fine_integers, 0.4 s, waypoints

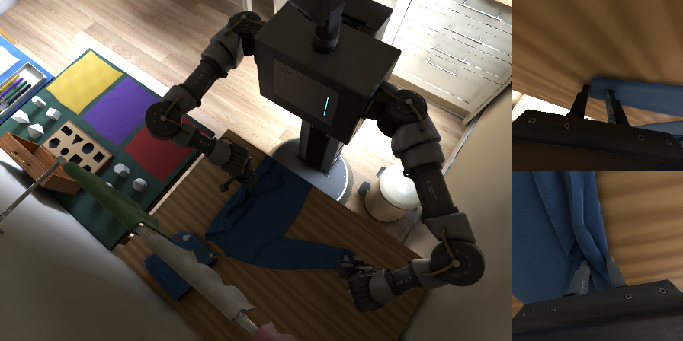R 380 -73 812, 0 0 -100, -1 -100 0, 30. L 378 397 797, -43 -23 -87, 48 -88 0, 30. Base. Camera 618 267 1949, -25 -28 -93, -60 79 -8
38046,-7331,81217,31400,-196,5,2993,37832,39661,79696,28345,7183,-7349,3041,0,0,0

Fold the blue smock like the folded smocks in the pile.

38078,-7304,81205,31395,-193,-6,2545,38111,39181,79473,28322,7197,-7279,2426,6,0,-6
